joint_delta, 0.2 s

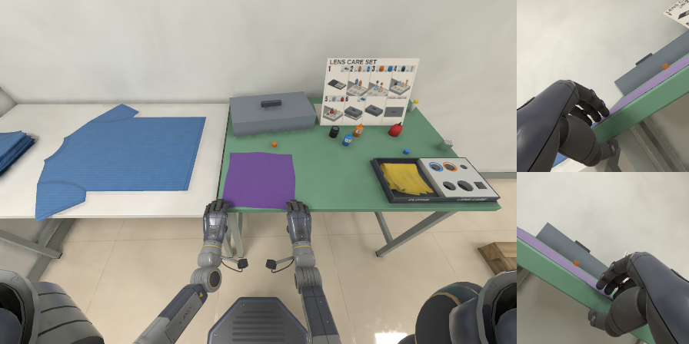R joints 33 -26 -29 80 -19 34 4, 452 -113 833, 82 4 -57, 57 3 82, 30, tips 15 25 124, 21 70 125, 4 71 126, -12 67 121, -28 69 109. L joints -33 -20 5 80 -138 -39 146, 454 122 832, 82 -4 -57, -57 3 -82, 33, tips 15 -23 124, 21 -71 126, 4 -72 125, -13 -71 122, -28 -73 109. Torso joints 643. Base. Head 0 52. Camera 107 0 1498, 62 0 -78, 0 -100 0

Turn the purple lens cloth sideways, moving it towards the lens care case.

R497496502505499499501491t500504500i500496500m500494500r500498500l500498500 L502496497505503500496496t500497500i500503500m500502499r500504500l500504500 B500500500 E500499
